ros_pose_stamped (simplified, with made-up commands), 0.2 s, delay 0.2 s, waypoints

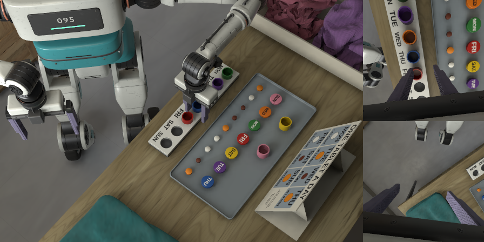R 465 -57 282, 0 0 -100, 0 100 0, 128. L 332 351 65, 0 0 -100, 70 71 0, 54. Base. Camera 1179 257 1562, -48 3 -88, 11 99 -3
right_pose: {position: {x: 0.4649, y: -0.0571, z: 0.2823}, orientation: {x: 0.000, y: 1.000, z: 0.000, w: 0.000}}
right_gripper: {position: 0.1280}
left_pose: {position: {x: 0.3324, y: 0.3513, z: 0.0645}, orientation: {x: 0.380, y: 0.925, z: 0.002, w: 0.002}}
left_gripper: {position: 0.0539}
base: {forward: 0.0000, left: 0.0000, turn_left: 0.000}

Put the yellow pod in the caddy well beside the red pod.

right_pose: {position: {x: 0.4649, y: -0.0567, z: 0.2824}, orientation: {x: 0.000, y: 1.000, z: 0.000, w: 0.000}}
left_pose: {position: {x: 0.3506, y: 0.4538, z: 0.0636}, orientation: {x: 0.383, y: 0.924, z: 0.002, w: -0.006}}
base: {forward: 0.0000, left: 0.0001, turn_left: -0.001}
